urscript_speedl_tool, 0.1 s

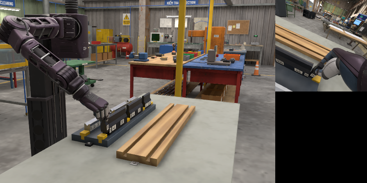R -118 308 898, 19 94 29, 90 -4 -43, 3, tips 12 28 104, 13 47 106, 5 38 53, -9 36 47, -18 36 43. Base. Camera 404, 0 22 98, 100 -2 0

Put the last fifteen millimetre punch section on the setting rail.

speedl(in_tool([0.040, 0.000, 0.022, 0.01, -0.16, -0.09]), a=5)
rq_move(255)
set_thumb([0.000, 0.000, 0.000])
set_index([0.000, 0.000, 0.000])
set_middle([0.000, 0.000, 0.000])
set_ring([0.000, 0.000, 0.000])
set_little([0.000, 0.000, 0.000])
set_base([0.000, 0.000, 0.00])
